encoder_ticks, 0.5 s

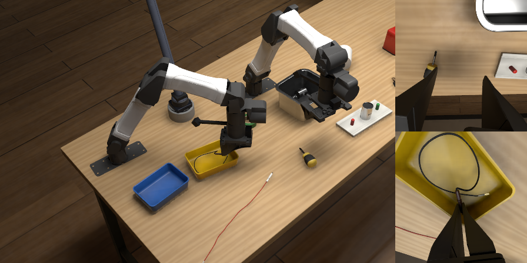R joints 51 33 76 70 93 2, 302 -16 56, 4 -3 -100, -75 66 -5, 6. L joints 2 23 74 82 91 -5, 396 297 132, 2 1 -100, 11 99 2, 75. Camera 1189 -595 1206, -62 34 -70, 54 84 -7
2624,2427,2915,2846,3105,2073,6,2066,2315,2885,2979,3082,1995,75

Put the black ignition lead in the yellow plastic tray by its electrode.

2630,2400,3053,2743,3105,2078,3,2066,2315,2885,2979,3082,1995,75
